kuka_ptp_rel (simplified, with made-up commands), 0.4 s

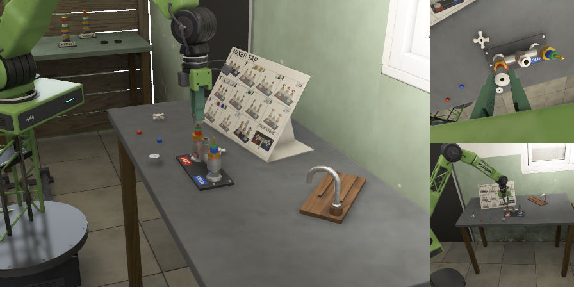R joints 10 36 101 -5 39 -51, 857 -148 123, 7 -7 -99, 71 -70 10, 26. Torso joints 563. Base. Camera 1435 -1300 616, -38 83 -40, 91 42 0

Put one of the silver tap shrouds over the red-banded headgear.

PTP_REL {A1 -0.01, A2 0.87, A3 0.61, A4 -0.19, A5 -1.49, A6 0.24}
GRIP(19.1)
